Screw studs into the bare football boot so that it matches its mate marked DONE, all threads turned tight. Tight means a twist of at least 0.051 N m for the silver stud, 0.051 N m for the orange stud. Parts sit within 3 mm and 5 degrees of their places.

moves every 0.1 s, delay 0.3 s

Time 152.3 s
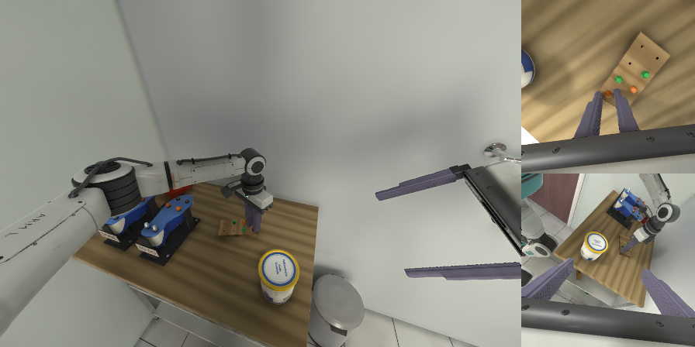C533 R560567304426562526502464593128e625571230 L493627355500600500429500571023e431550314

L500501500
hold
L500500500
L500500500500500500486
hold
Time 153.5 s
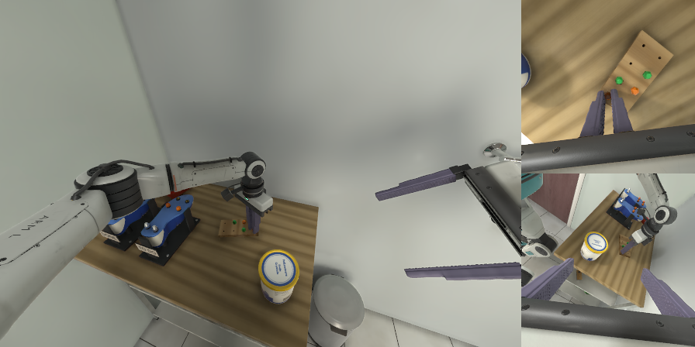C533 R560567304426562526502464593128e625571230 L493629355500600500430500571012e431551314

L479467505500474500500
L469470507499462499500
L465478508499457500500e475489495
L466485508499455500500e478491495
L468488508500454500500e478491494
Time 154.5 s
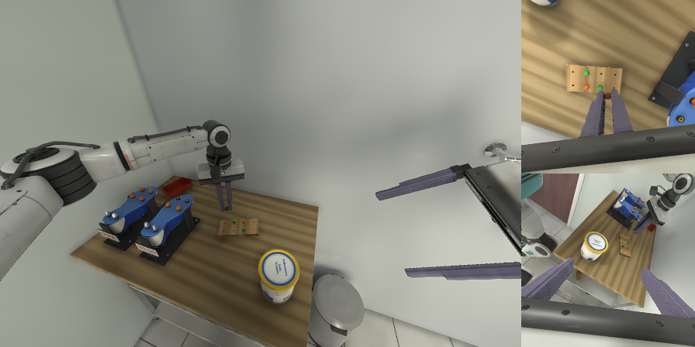C533 R560567304426562526502464593128e625571230 L469608360500600500406500466012e414541310

L471490507500455500500e486495494
L470490507500455500500e487492493
L470490507500454500500
L468490508500454501500
L465488509500454501500
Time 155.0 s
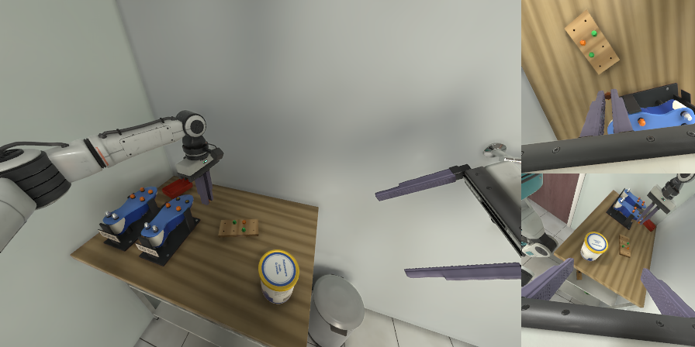C533 R560567304426562526502464593128e625572230 L452603364500600500467500406012e406540307

L463489509500457500500
L462491509501463500500
L468496507501474501500
L479502505500487501500e496498497
L489504503500495500500e498499499
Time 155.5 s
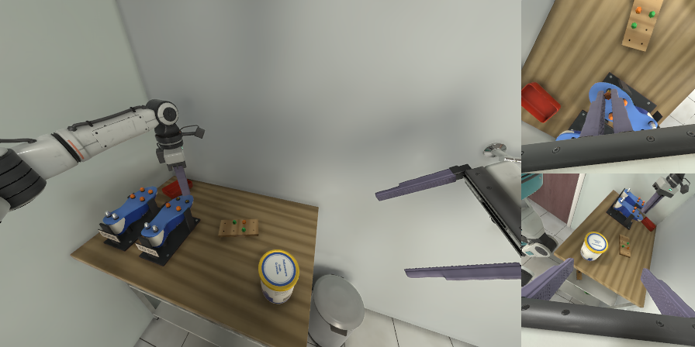C533 R560567304426562526502464593128e625571230 L433597369500600500549500413012e399538303

L496502501500499500500e499498499
hold
hold
hold
L500506500
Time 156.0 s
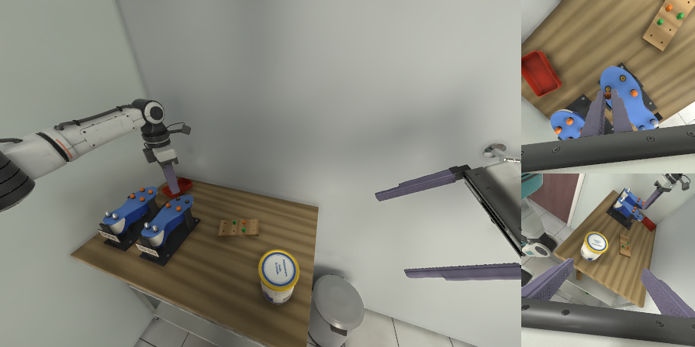C533 R560567304426562526502464593128e625571230 L425597371500600500565500424012e397537301

L500513500
L500515500
L500513500
L500509501
L500506500
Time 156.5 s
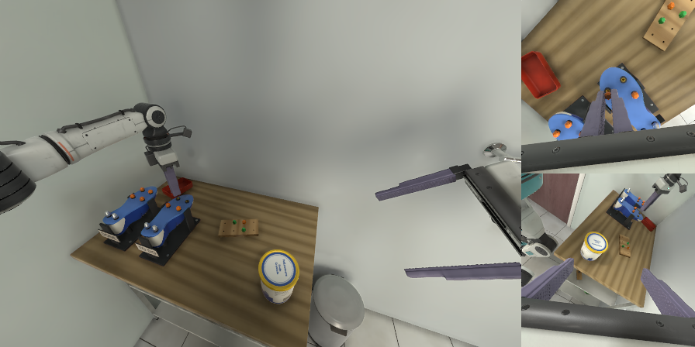C533 R560567304426562526502464593128e625571230 L425601371500600500565500424012e397538301

L500504500
L500503500
L501502500
L500501500
hold
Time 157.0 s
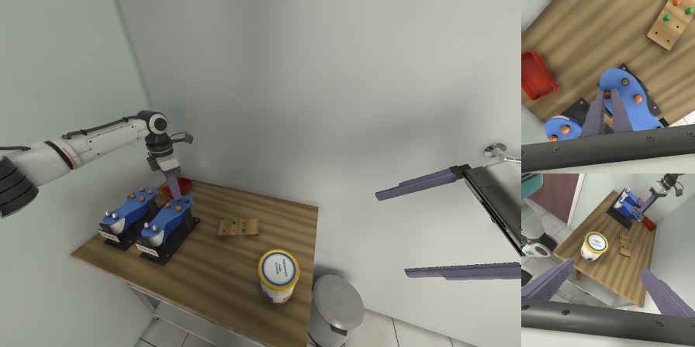C533 R560567304426562526502464593128e625571230 L425605371499600500565500424012e397540301

hold
L500501500500519500500
L500500500500539500500
L500500500500548500500
L500500500500553500500e500498501
L500500500500555500500
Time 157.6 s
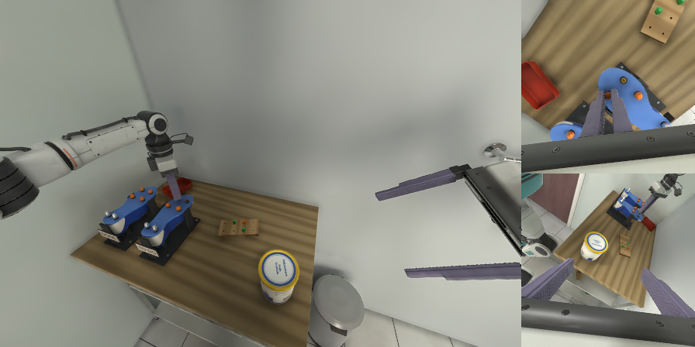C533 R560567304426562526502464593128e625571230 L425605371500600500548500412012e397540301

L500500500500554500500
L500500500500554500500
L500500500500555500500e499498500
L500500500500555500500
L500500500500555500500
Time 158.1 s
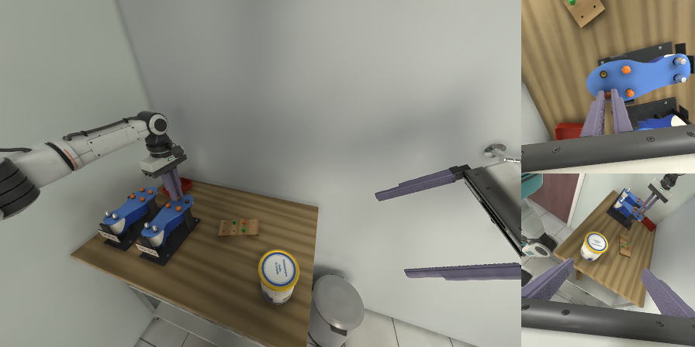C533 R560567304426562526502464593128e625572230 L425605371500600500450500413012e397541301

L500500500500555500500
L500500500500554500500e499498500
L500500500500554500500
L500500500500555500500
L500500500500555500500
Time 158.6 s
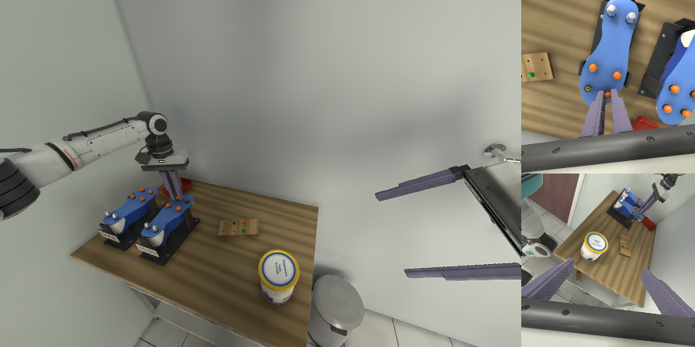C533 R560567304426562526502464593128e625572230 L425605371500600500400500501012e397541301

L500500500500555500500e499498500
L500500500500554500500
L500500500500554500500
L500500500500555500500
L500500500500555500500e500499501
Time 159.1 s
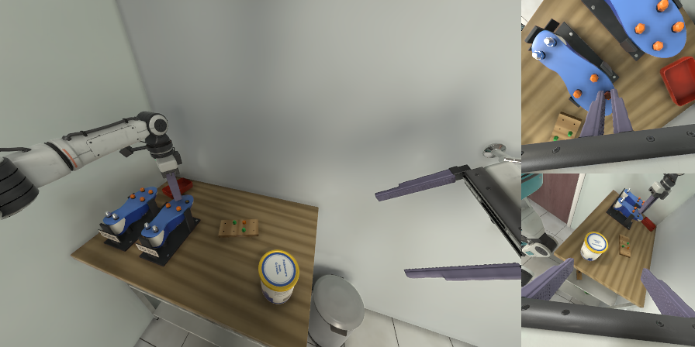C533 R560567304426562526502464593128e625572230 L425606371500600500451500587012e396540301

L500500500500555500500
L500500500500555500500
L500500500500554500500e499499500
L500500500500554500500
L500500500500555500500
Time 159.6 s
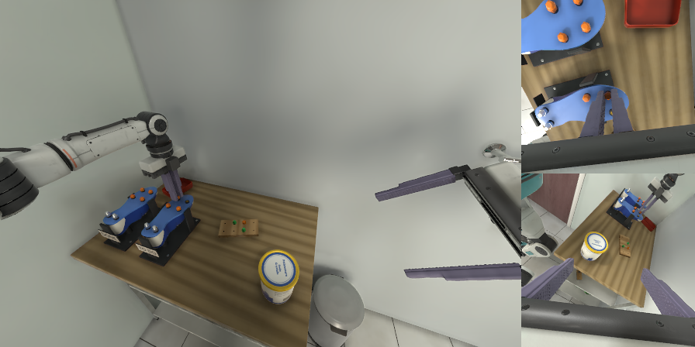C533 R560567304426562526502464593128e625572230 L425606371500600500552500585012e396540301

L500500500500551500500
L500500500500531500500
L500500500500511500500e500497501
hold
hold
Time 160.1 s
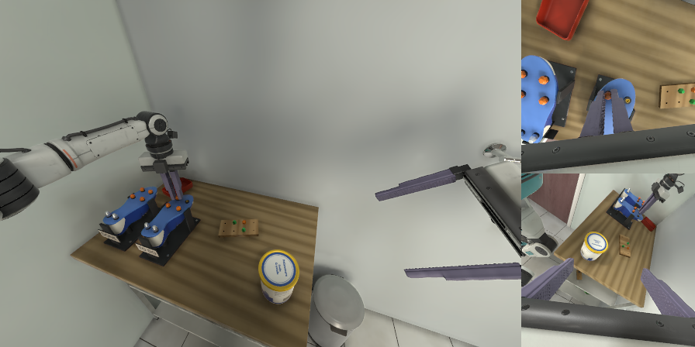C533 R560567304426562526502464593128e625572230 L425605371500600500600500505012e396541301

L500500500500499500510
L500500500500499500508
hold
hold
L500500500500497500500
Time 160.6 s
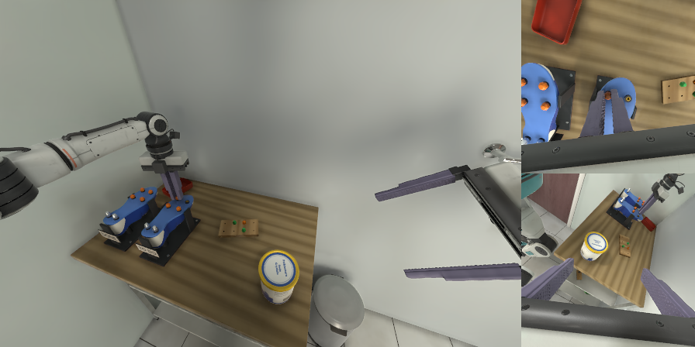C533 R560567304426562526502464593128e625572230 L425606371500600500600500501012e396540301

L500500500500481500500
L500500500500463500500
L500500500500451500500
L500500500500445500500e500498501
L500500500500443500500
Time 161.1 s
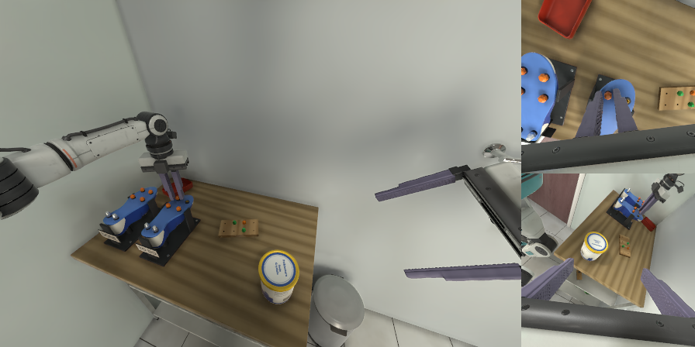C533 R560567304426562526502464593128e625572230 L425606371500600500598500522020e396540301

L500499500500442500500
L500500499499442500500
L500500500499443500500e500499500
L500500500500443500500
L500500500500442500500
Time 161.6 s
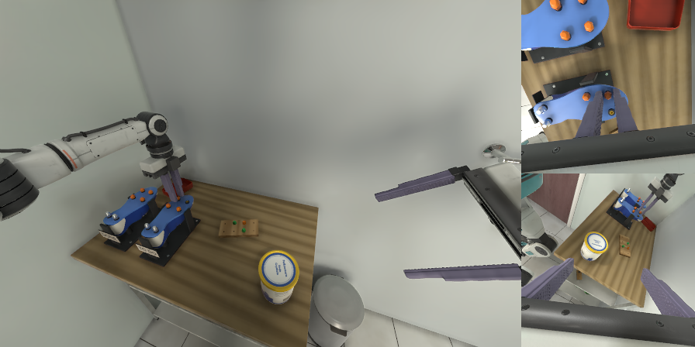C533 R560568304426562526502464593128e625572230 L425606371500600500528500596020e396541301

L500500500500442500500e499499500
L500500500500442500500
L500500500500442500500
L500500500500443500500e500499501
L500500500500443500500
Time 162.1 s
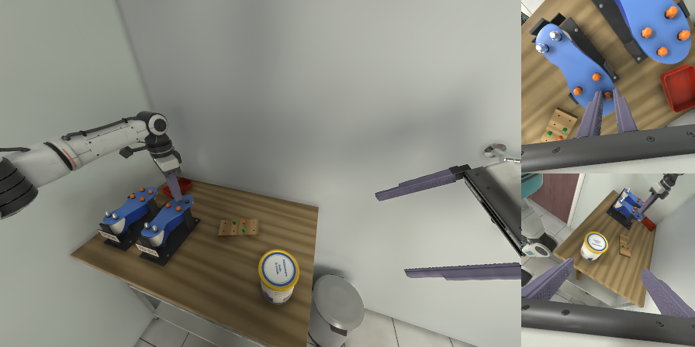C533 R560567304426562526502464593128e625572230 L425605371500600500426500568020e396540301

L501500500500442500500
L500500500500442500500e500499501
L500500500500443500500
L500500500500443499500
L500500500500442499500
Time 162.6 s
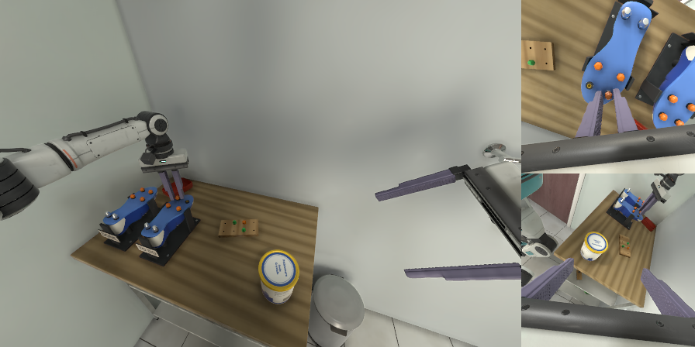C533 R560567304426562526502464593128e625572230 L425605371500600500407500464020e396541301

L499500500500442500500e500499501
L500500500500442500500
L500500500500442500500
L500501500500447500500e499498500
L500500500500467500500
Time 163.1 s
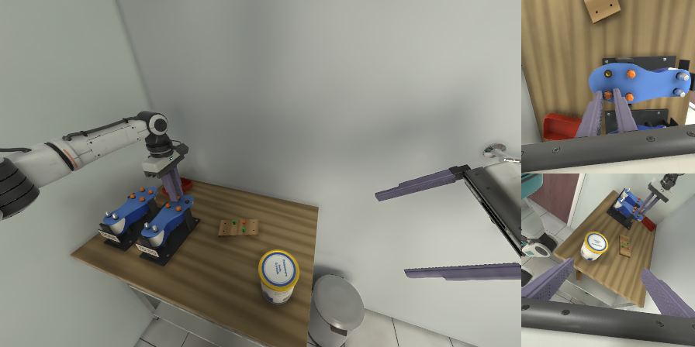C533 R560567304426562526502464593128e625572230 L425605371500600500491500400020e397541301

hold
hold
hold
L500500500500500500489
hold
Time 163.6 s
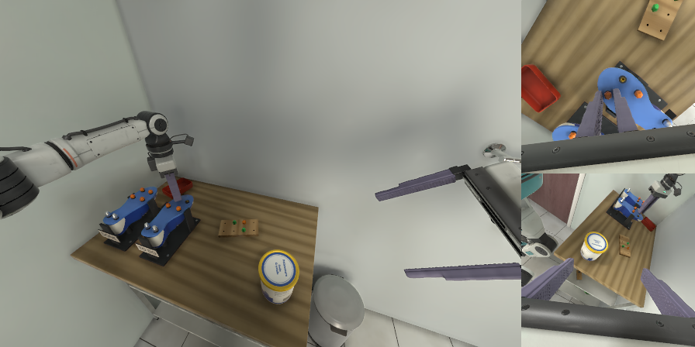C533 R560567304426562526502464593128e625572230 L425605371500600500551500414020e397540301

hold
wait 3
L500500500500511500500
L500500500500529500497
L500500500500544500497
L500500500500553500497
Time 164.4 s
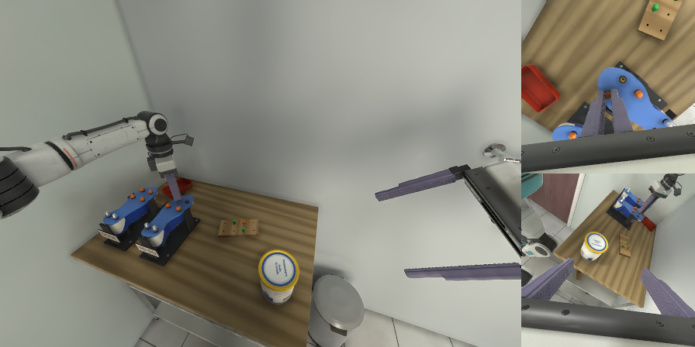C533 R560567304426562526502464593128e625572230 L425605371500600500551500414012e397540301

L500500500500556500497e500499501
L500500500500557500505
L500500500500558500500
L500500500500558500500e499498501
L500500500500557500500
